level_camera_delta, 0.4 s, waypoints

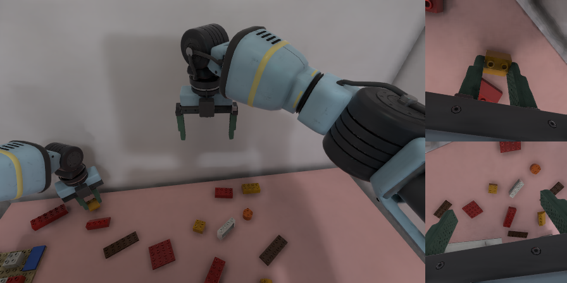R -14 320 419, 0 100 0, 100 0 3, 110. L -398 593 406, 0 100 1, 77 0 63, 31. Base. Camera 634, 0 63 77, 100 0 0

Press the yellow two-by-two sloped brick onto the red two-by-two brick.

R500500500 L465471426499461499469 B500500500
